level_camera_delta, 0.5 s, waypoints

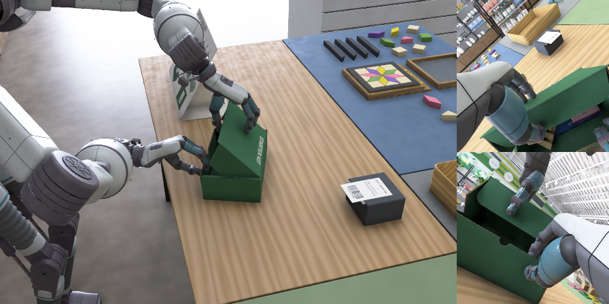R -107 867 1156, 77 63 -10, 62 -78 -8, 11, tips 22 42 153, 30 73 154, 6 73 154. L -13 785 1245, 2 100 0, -99 2 13, 60, tips 22 -19 153, 30 -99 154, 5 -99 155. Base. Camera 941, -2 58 82, 100 4 0

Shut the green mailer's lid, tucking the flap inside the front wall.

R500500501500500500498t500501500i501497500m500499499 L488525503497500476485t499498500i499501500m500502500 B500500500
